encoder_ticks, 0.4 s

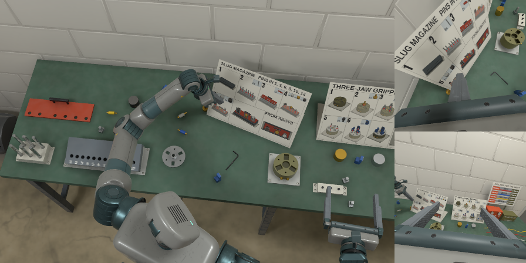R joints 11 65 58 141 -89 88 23, 429 -439 535, 92 25 -31, 28 -96 3, 128. L joints 53 27 -35 98 -123 97 -2, 710 153 196, 32 -34 -89, -72 -69 0, 0. Torso joints 827. Base. Camera -92 -251 1846, 35 23 -91, 46 -89 -5
2170,2792,2704,3656,1036,3052,2312,128,2653,2359,1652,3164,653,3151,2025,0,827,0,0,2048

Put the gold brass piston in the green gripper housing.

2170,2793,2703,3657,1036,3052,2313,128,2643,2385,1660,3135,691,3130,1939,40,827,0,0,2048
